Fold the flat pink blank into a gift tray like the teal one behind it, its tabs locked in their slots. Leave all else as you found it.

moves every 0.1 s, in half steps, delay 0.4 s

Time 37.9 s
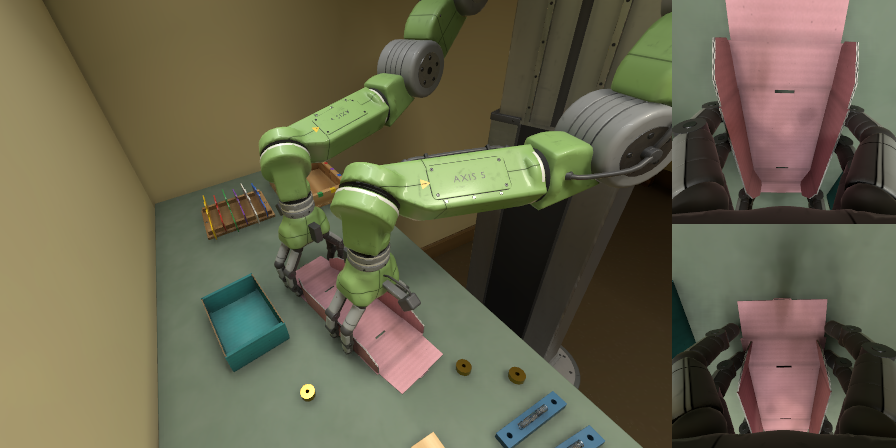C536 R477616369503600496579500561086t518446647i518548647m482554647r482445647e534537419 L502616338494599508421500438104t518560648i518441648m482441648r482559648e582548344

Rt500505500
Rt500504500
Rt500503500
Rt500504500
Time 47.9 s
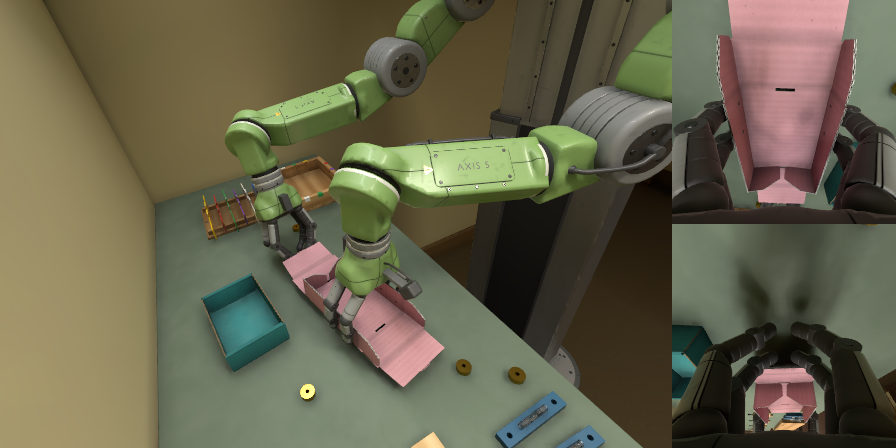C536 R467612382519595476579500562014t518485646i518515647m482515647r482485647e527536421 L502611338493599508421500438098t518557648i518443648m482444648r482557648e583547344

R518484477e508490498 L503510501e500504500
R522482473 L503506501e498508501
R528484467 L503504501
R531486464
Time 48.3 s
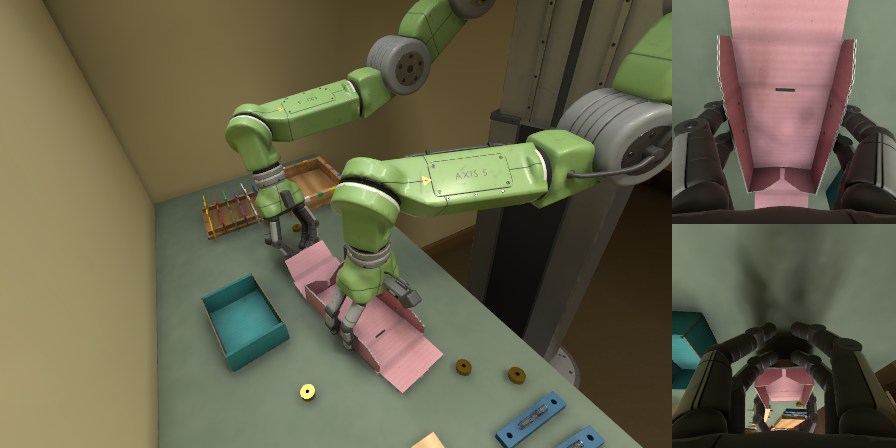C536 R470609379519595476579500562014t518485646i518515647m482516647r482485647e529535421 L502615338493599508421500438098t518557648i518443648m482444648r482557648e582548344

R530490462
R531494464
R529500465
R526506468
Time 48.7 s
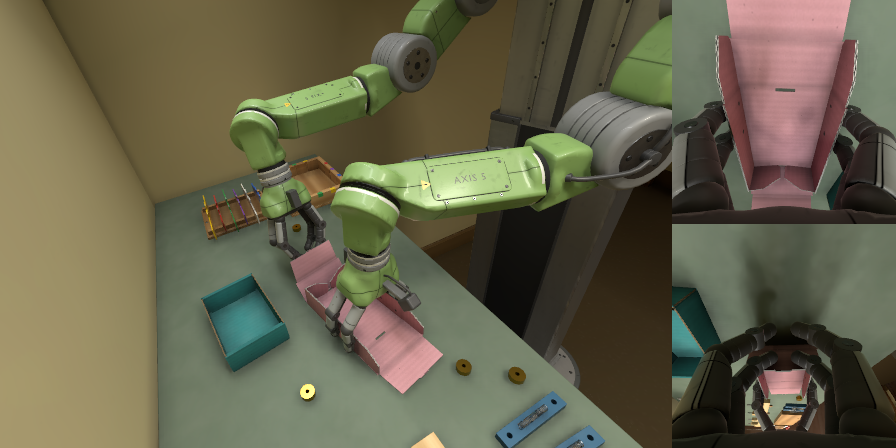C536 R474606373519595476579500561014t518485646i518515647m482516647r482484647e531535421 L502616338493599508421500438098t518558648i518444648m482444648r482557648e582549344

R522512473
R520514478
R518514482
R515512486
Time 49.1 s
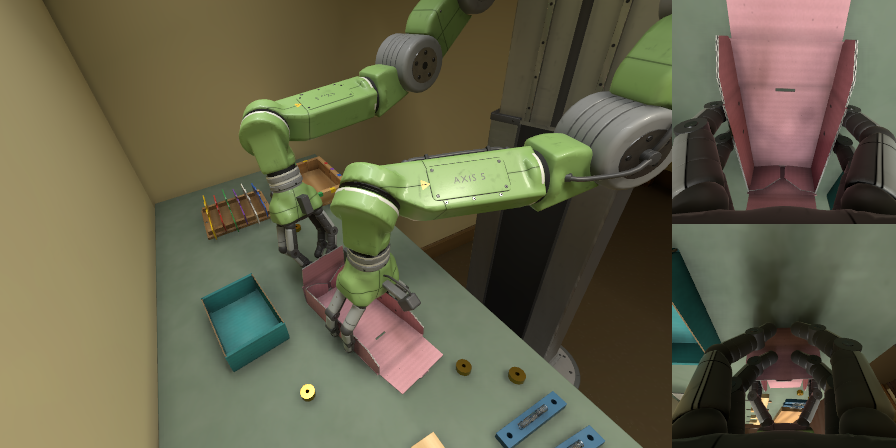C536 R480605366519595476579500562014t518485646i518515647m482516647r482485647e534535420 L502616338494599508421500438098t518558648i518444648m482444648r482557648e582549344

R509508491r500499500
hold
hold
hold
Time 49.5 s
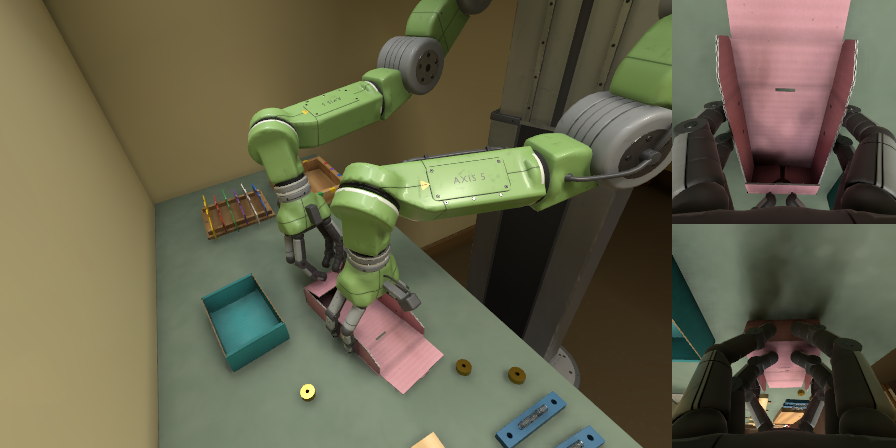C536 R483607362519595476579500561014t518485646i518515647m482515646r482485646e534536420 L502616338494599508421500438098t518558648i518444648m482444648r482557648e582549344

R505506497504500503500m500502501r500498501
R507510496507500505500
R507514496511500508500
R505518497514500511500
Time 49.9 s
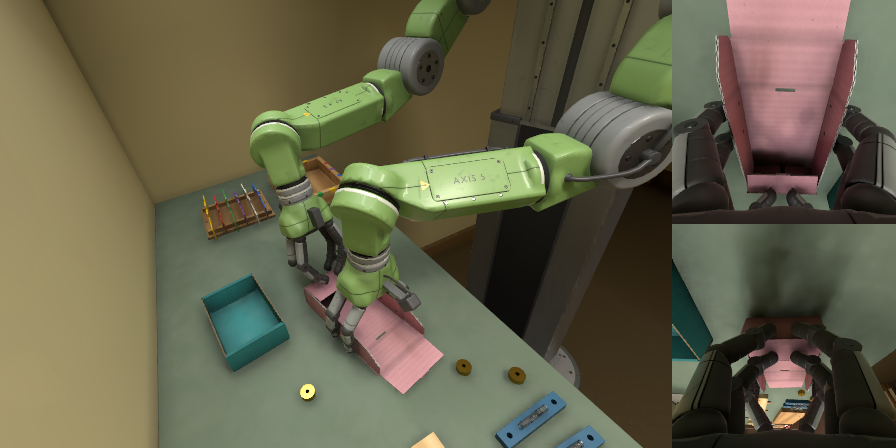C536 R484608361519595476579500562014t518485646i518515647m482515646r482485646e534536420 L502616338494599508421500438098t518558648i518444648m482444648r482557648e582549344

R504520498515500512500
R504520500515500512500
R503518501515500512500
R503518501515500512500
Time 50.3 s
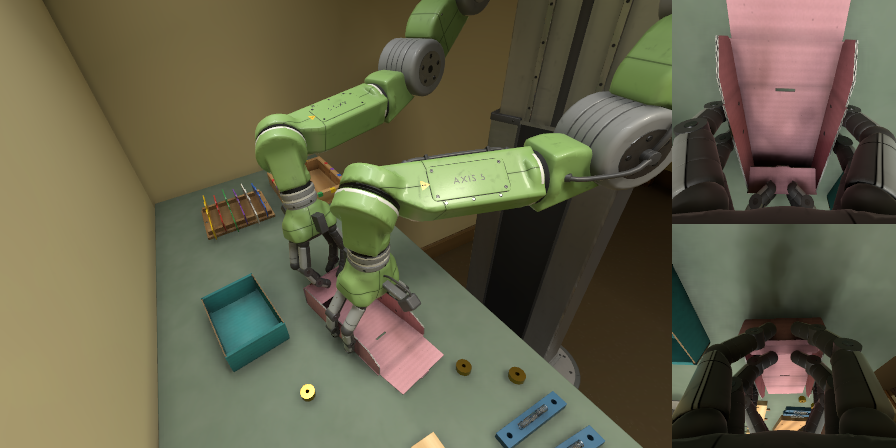C536 R485610360515597481579500562014t518485646i518515647m482515647r482485646e535537419 L502616338494599508421500438098t518558648i518444648m482444648r482557648e582549344

R501516502515500512500
R501514502516500514500m500501500
R500510500516500514500
R499508503515500512500
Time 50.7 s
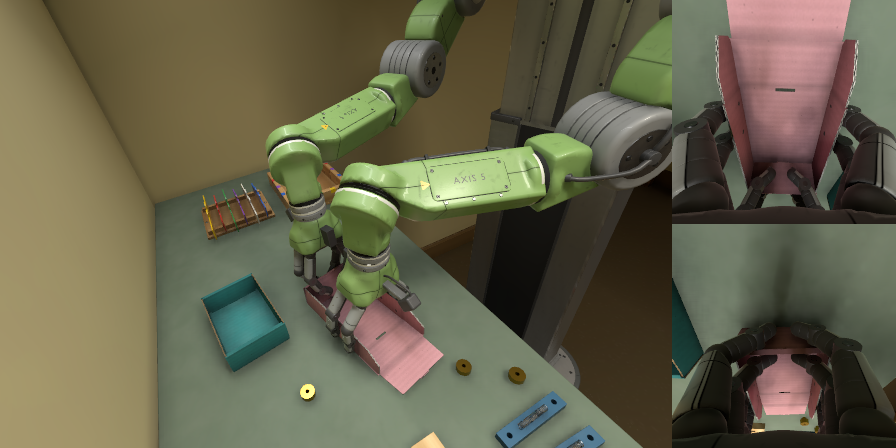C536 R485614360507599492579500562014t518485646i518515647m482516647r482484647e535537418 L502616338494599508421500438098t518558648i518444648m482444648r482557648e582549344

R496502506512500510500
R496500509508500507500
R495498512
R493498513503500501500r500500501
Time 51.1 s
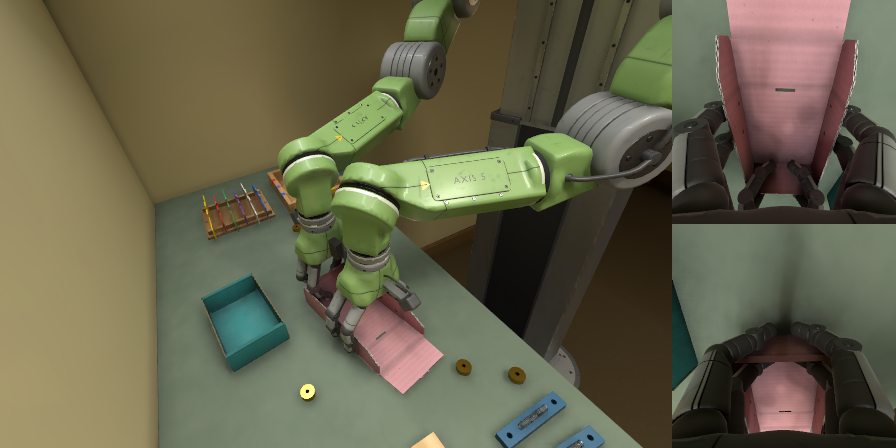C536 R484617360498600503579500562014t518485646i518515647m482516647r482484647e535538416 L502616338494599508421500438098t518558648i518444648m482444648r482557648e582549344

R493496513m500499500
R494494510
R496494509m500499500
R496496509
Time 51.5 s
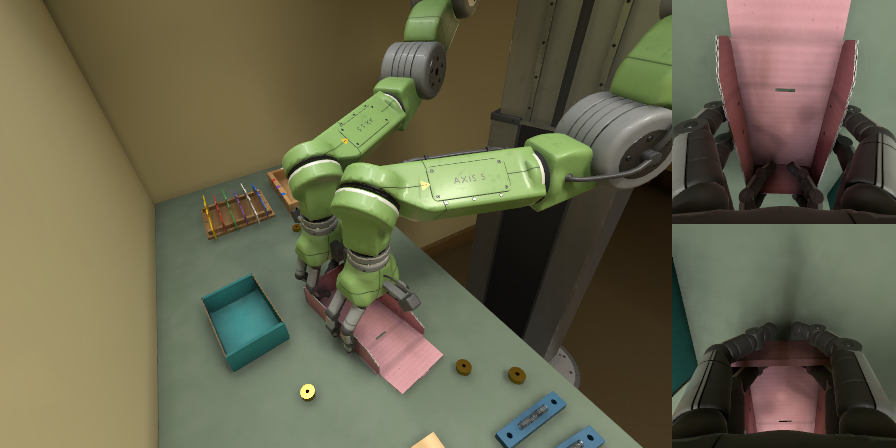C536 R483617362494599508579500561014t518485646i518515647m482516647r482484647e535538415 L502616338494599508421500438098t518558648i518444648m482444648r482557648e582549344

R498502505r500500499
R499506503499500503500
R504502498494500505500m500499499
R505492493488500508500t500497501i500503500m500502500r500498500
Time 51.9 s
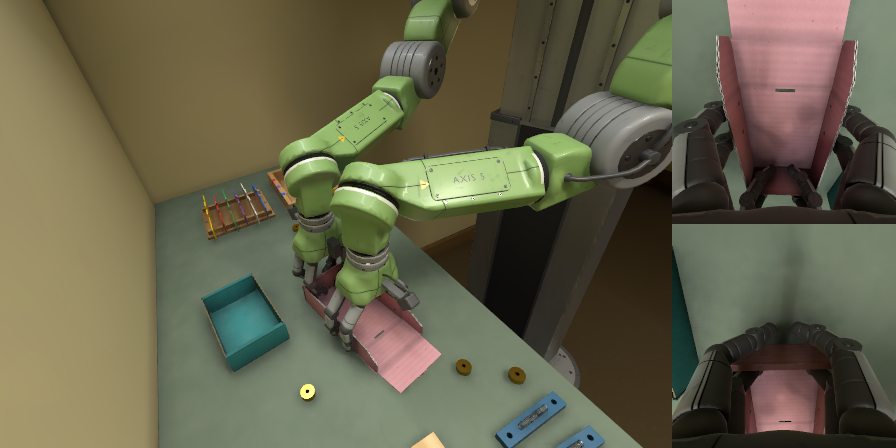C536 R482616363494599508579500561014t518485646i518515647m482516647r482484647e535537415 L501616338493599509421500438098t518558648i518444648m482444648r482557648e582549344

R504480491480500515500t500491501i500509500m500509500r500491500 Lt500490501i500519502r500479501
R498472492474498520500t500490500i500510500m500514500r500487500
R496472493471498522500m500513499r500488500
R495474496471500522500m500510499r500494500
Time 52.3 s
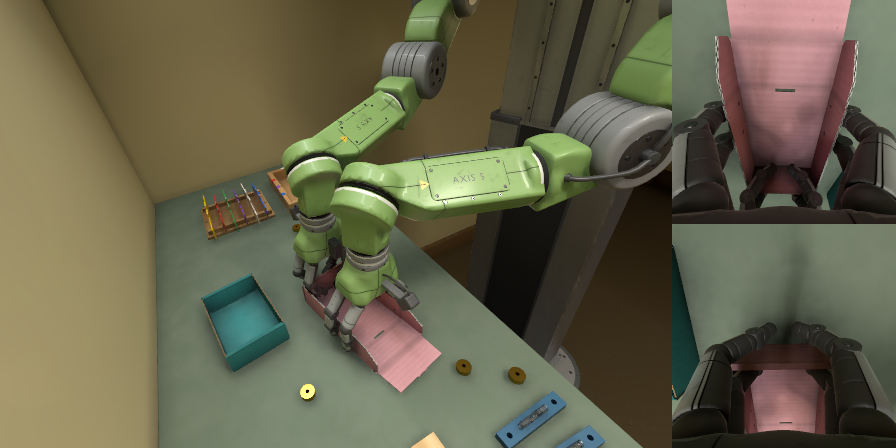C536 R482616362492599506579503561014t518485646i518515647m482515646r482484647e536538416 L501616338493599508421500438098t518558648i518444648m482444648r482557648e582549344

R497482504473506523500m500506499r500499500e542500551
R499488507478512523500r500502500e537498546
R499494512488520515500m500500501
R497500513496522505500m500498501r500502500
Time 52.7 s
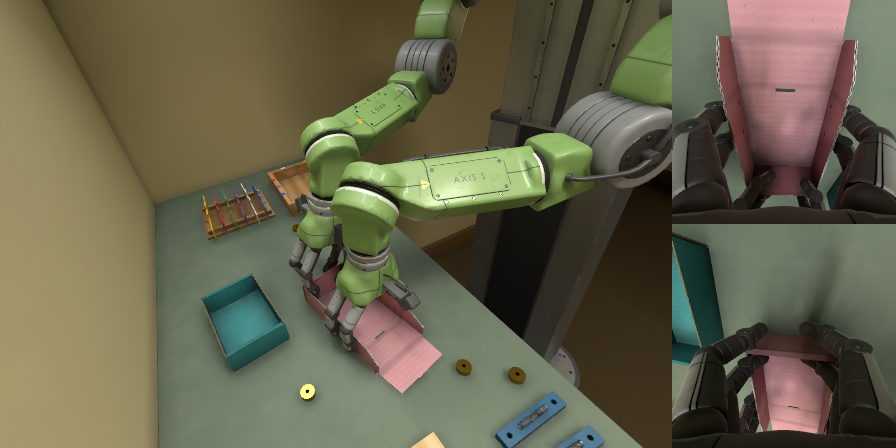C536 R481611360479597488577524559034t518475647i518525647m482528646r482472647e543539425 L502616338493599508421500438098t518558648i518444649m482444648r482557648e582549344

R495504512500514500500m500497501
R496508509m500495500
R497512508m500494500
R499516507501498502500m500493500
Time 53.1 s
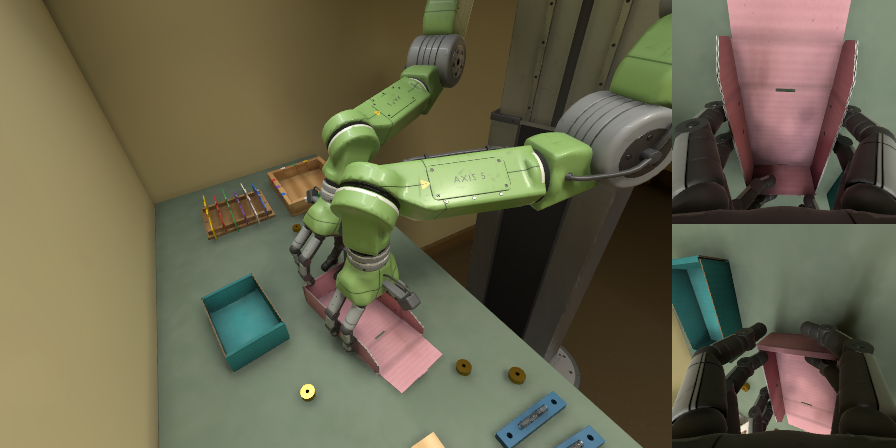C536 R480609361465591479578541547035t518474647i518526647m482532646r482473647e550539433 L502616338493599508421500438098t518558648i518444649m482444648r482557648e582548344

R499522507m500492499
R501524506m500492499r500502500 Lt500493501i500514501m500515501r500484501
R504514503504508498500m500492499r500503501 Lt500497501i500505501m500505501r500494501
R506504499505514497500r500504501 Lt500501500i500499500m500499500r500501500
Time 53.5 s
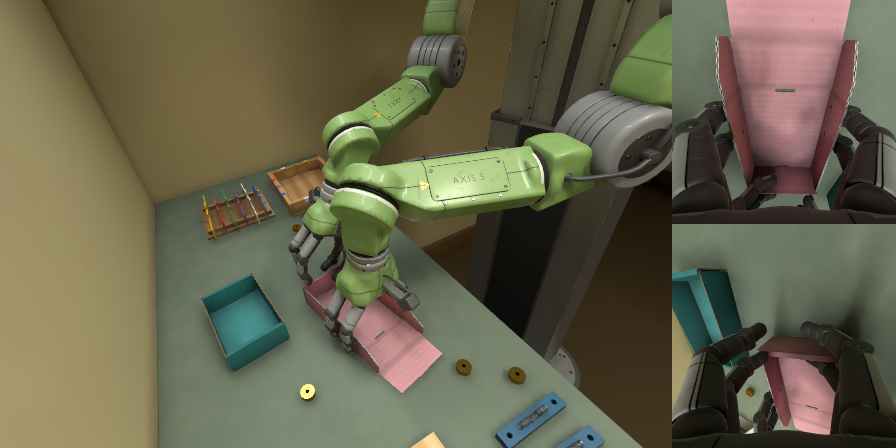C536 R480609362464591480580541544035t518474647i518526647m482531647r482473646e550539434 L502616338494599509421501438098t518558648i518444649m482444648r482557648e582548344

R504500498506512499500m500494499r500505501 Li500498500m500498500
Rr500505501 Lt500501500i500498500m500498500r500501500
Rm500498500r500505501 Lt500502500i500498500m500498500r500502500
R505506502m500499500r500504500 Lt500507499i500494500m500494500r500506500
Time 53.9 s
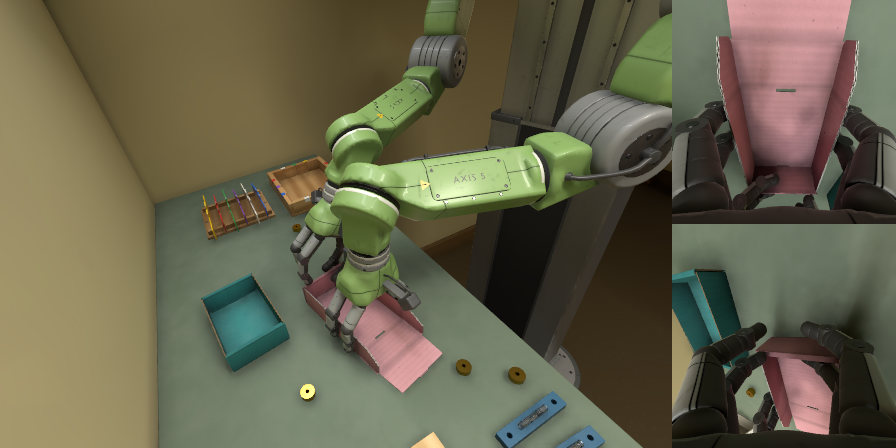C536 R480610362463591480581542540035t518474647i518526647m482526647r482471646e551540434 L502616338494599509422500438100t518559648i518443649m482443648r482558648e581548344

R506512504m500501500 Lt500512499i500487499m500489500r500510500
R505520504 Lt500511498i500485498m500491499r500508499
R505524504m500502500 Li500488497
R505528506503500496500m500503500 Lt501500500i500498499
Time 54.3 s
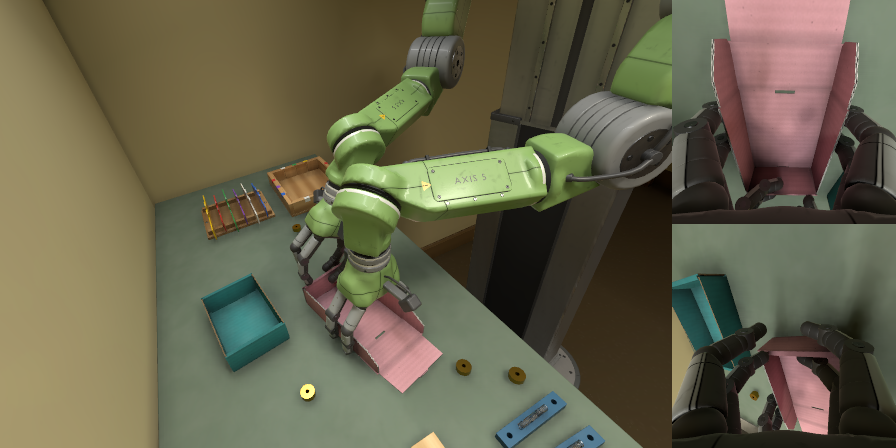C536 R480609362462591482583542538035t518474647i518526647m482522646r482474647e550540434 L502616338493599508421500438106t518562648i518440649m482440648r482561648e582549344

R505528506 Lt500497500i500504500
Lt500497501i500507501
Rr500507501 Li500504500
hold
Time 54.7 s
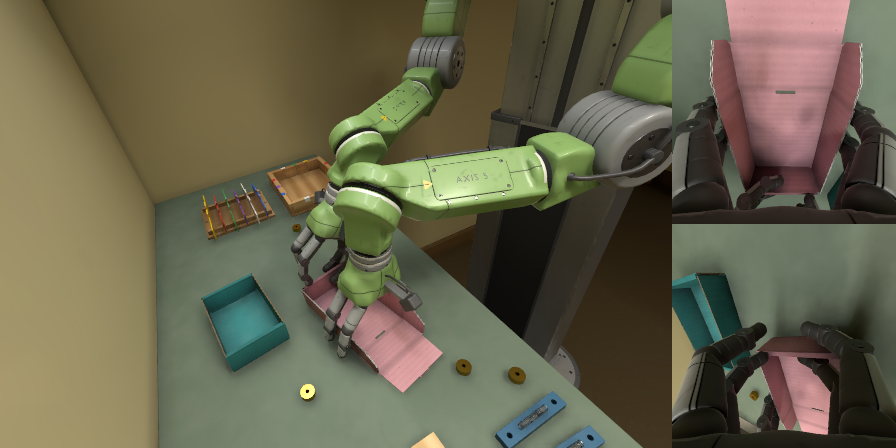C536 R480610362461590481582543538035t518474647i518526647m482524646r482473646e550540434 L502616338493599508421499438126t518574646i518423646m482430647r482570647e582549344

Rr500508501 Lt500499500
hold
Rr500509501 L496502497
L495502498
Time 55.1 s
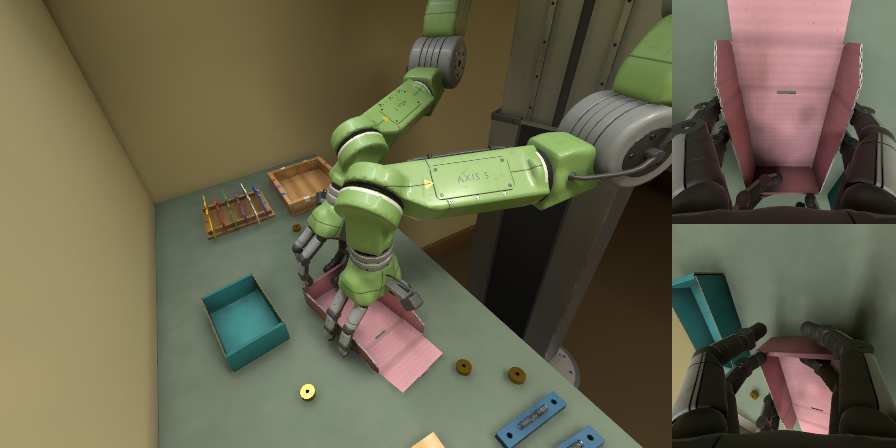C536 R481610362461590480582544537035t518474647i518526647m482526646r482471646e550540434 L502616338493599508421499438125t518571647i518430647m482430647r482570647e582549344

Rr500510502
hold
Rr500510501
hold
R504520503r500510500
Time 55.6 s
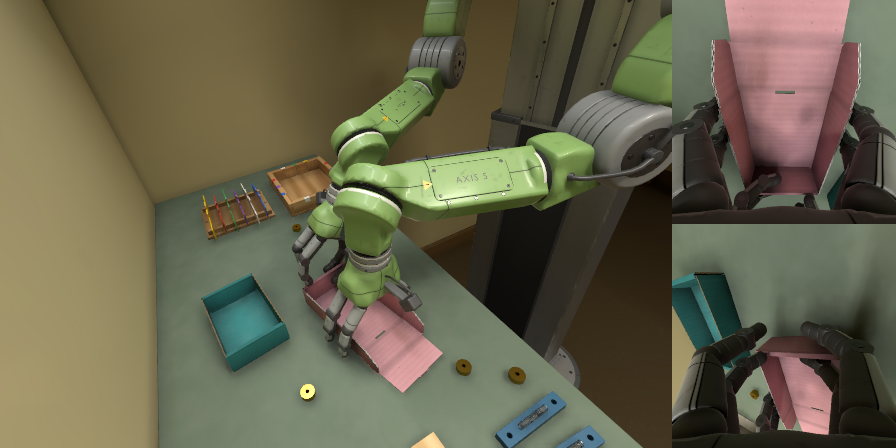C536 R481610362461590480582544537035t518474647i518526647m482526646r482472646e550540434 L502616338493599508421499438124t518570647i518430647m482430647r482570647e582549344

R505508502
R504498498510496488500r500511500 L500498496
R504488494514490479500 L504498491499500498500
R504480491517484471500r500511498 L512498485
R508474494518482468500r500507498 L518500477497500499500
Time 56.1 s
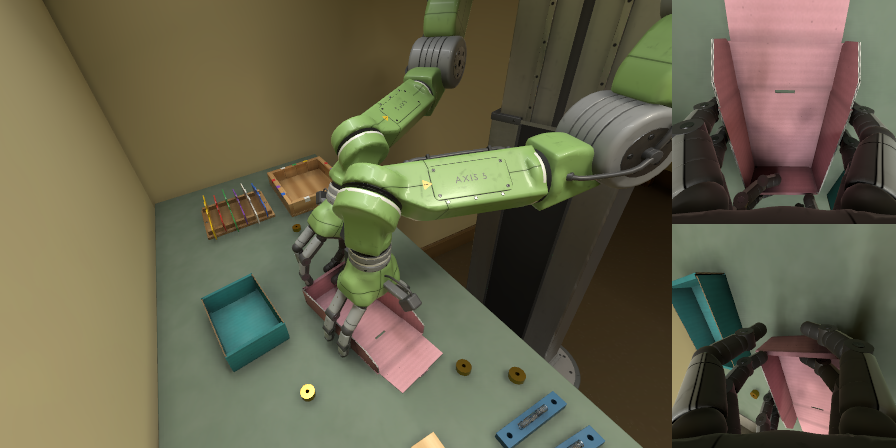C536 R481610362461590480582544537035t518474647i518526647m482526646r482472647e550540434 L502616338493599508421499438124t518570647i518430647m482430647r482570647e582549344

R509470495518480470500r500498499 L521500476
R509474500520480469500r500493500 L523500475497500499500
R508482498516484474500t500496500i500504500m500504500r500488500 L523500475
R506488495507492483500t500490500i500510500m500510500r500485500 L520500474499500498500
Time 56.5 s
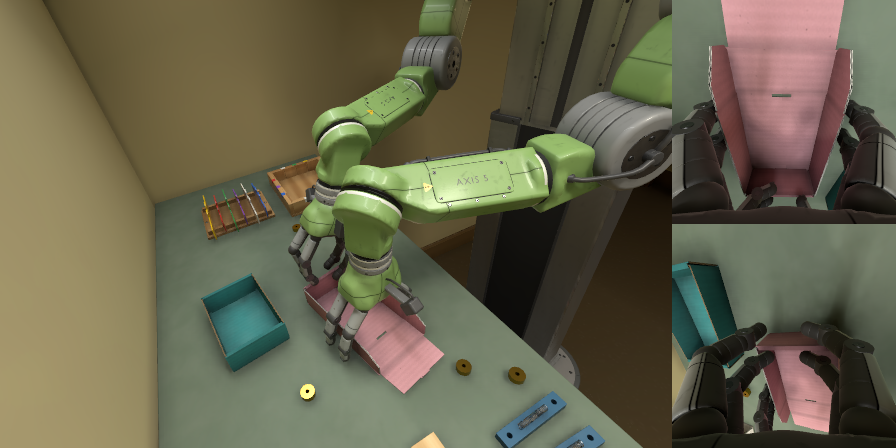C536 R481607361475596486584528546035t518474647i518526647m482526646r482482647e547539430 L503616335494600508421500438124t518570647i518430647m482430647r482570647e582549344

R511496490501496488500t500485500i500515500m500515500r500482500 L520500474499500498500
R517500485498498492500t500483500i500517500m500517500r500481500 L520500474497500499500
R519502481496498493500t500483500i500518500m500518500r500481500 L521500476496500497500
R518504482496498493500t500483500i500518500m500518500r500482500 L518500477
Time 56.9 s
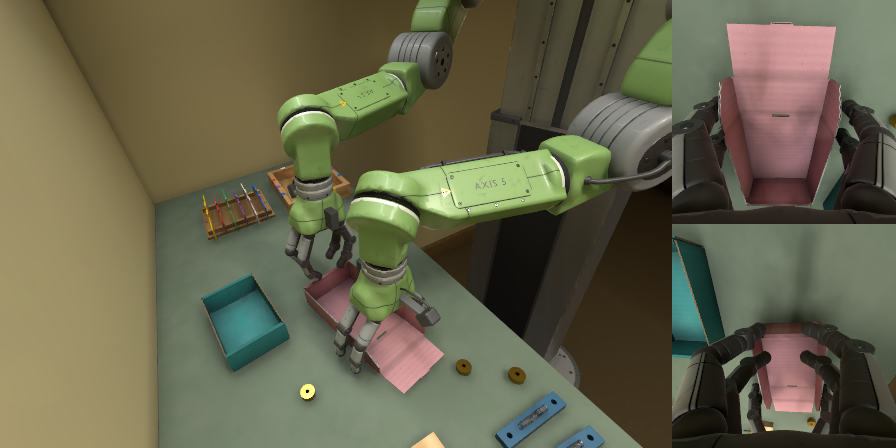C536 R484603360495600495581507559040t518472647i518528647m482528646r482474647e539535421 L507616330494600506421499438124t518570647i518430647m482430647r482570647e585549343

R515504486496498493500t500482500i500519499m500519500r500482500 L515500481
R511504490496496493500t500482500i500518499m500519500r500482500 L513500486497502499500
R506504495496498493500i500515499m500515499r500485499 L509500491
Rt500492500m500508500
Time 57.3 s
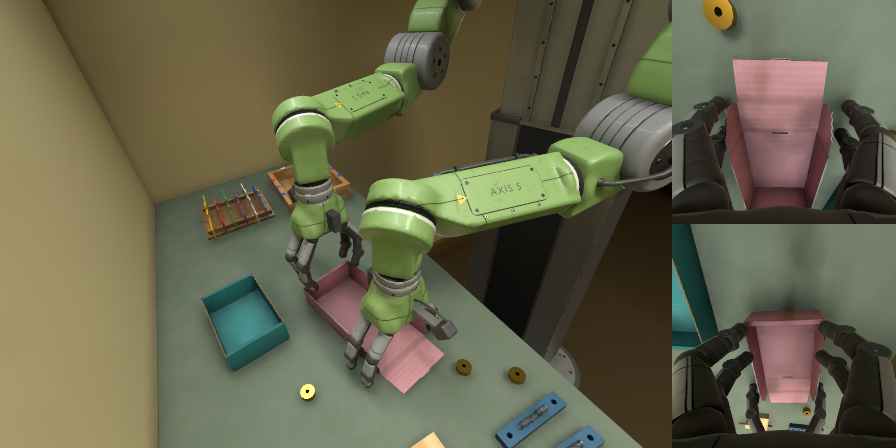C536 R487603357501600494580503560081t518451647i518548647m482548647r482452647e537535419 L511616325496600505421500438124t518570647i518430647m482430647r482570647e588549343

Rt500496500i500504500m500503500
R503498501r500499500
Rt500501500
Rt500501500
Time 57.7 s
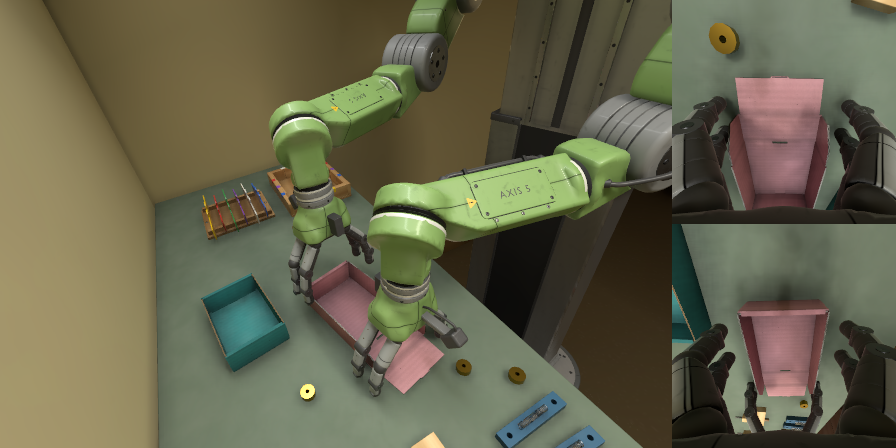C536 R488604355506599492579500561123t518431647i518570646m482570646r482431647e536535417 L513616322496600504421500439124t518570647i518430647m482430647r482570647e589550343

hold
L504498503
hold
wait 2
R501504502500498500500
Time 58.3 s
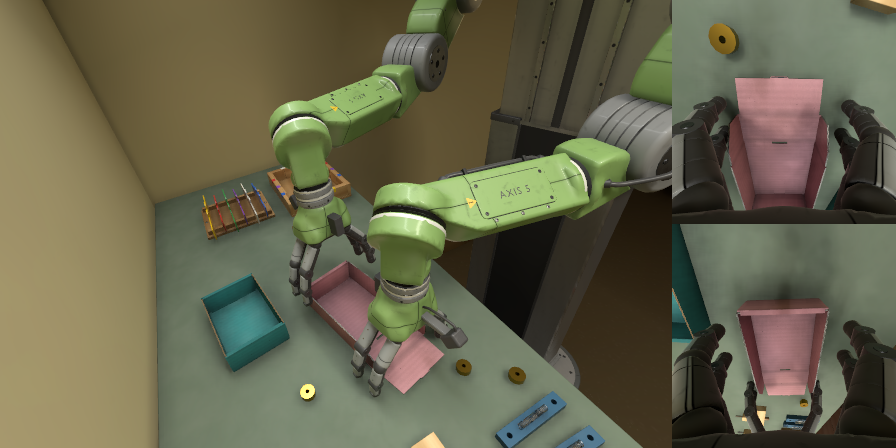C536 R489604355507599492579500561126t518429647i518572646m482571647r482429646e536535417 L513616322496600504421499439124t518570647i518430647m482430647r482570647e589550343

R502512504 L504498503500498500500
R504522503500498500500
R503532501
R503540501
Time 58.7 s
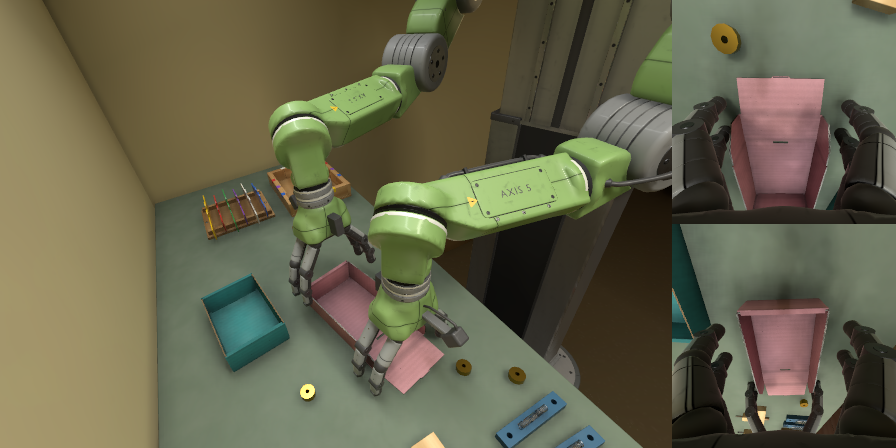C536 R489604355507599492579500561126t518429647i518572646m482571647r482429646e536535417 L513616322496600504421499439124t518570647i518430647m482430647r482570647e589550343

R501540502 L504500503
R501534502
R503524501
L501498502500498500500
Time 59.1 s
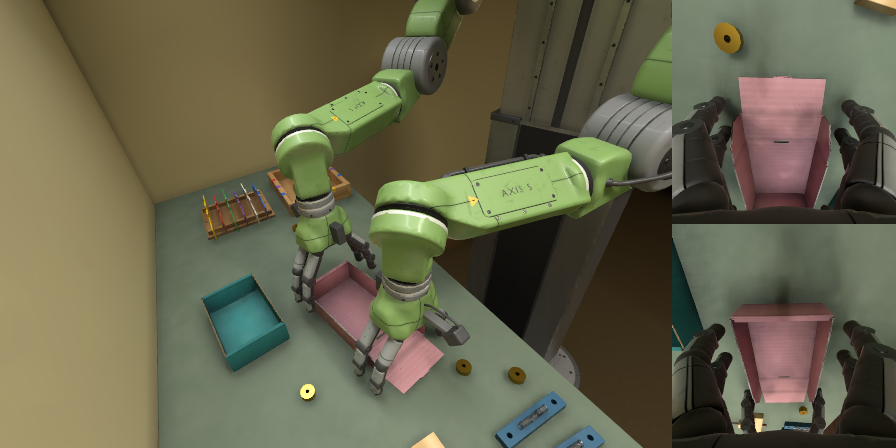C536 R489610355507599492578500562126t518429647i518572647m482571647r482429646e536536417 L514616322496600504421499438124t518570647i518430647m482430647r482570647e589550343

R503502501
hold
Rt500502500i500497500m500497500r500503500 L503500501t500497500i500503500m500502500r500498500
Rt500508500i500491500m500491500r500509500 Lt500492500i500508500m500508500r500492500
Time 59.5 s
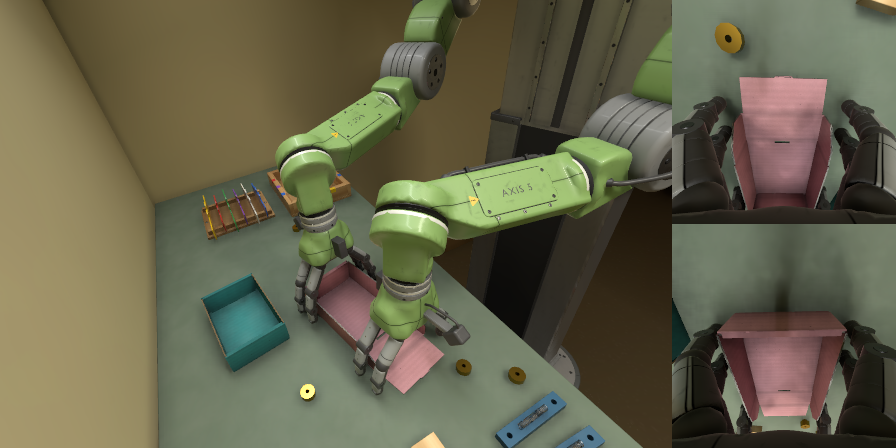C536 R489616355507599492578500562126t518429647i518572647m482571647r482429646e535538416 L514616322496600504421500438124t518570647i518430647m482430647r482570647e590550343

Rt500511500i500488500m500488500r500512500 Lt500489500i500512500m500511500r500489500
Rt500510500i500489500m500489500r500512500 Lt500490500i500511500m500510500r500489500
Rt500507500i500496500m500496500r500505500 Lt500493500i500511500m500510500r500490500
Rt500505500i500501500m500501500r500499500 Lt500496500i500511500m500510500r500489500
Rt500496500i500494501m500495501r500506501 Lt500496500i500511500m500505500r500489500
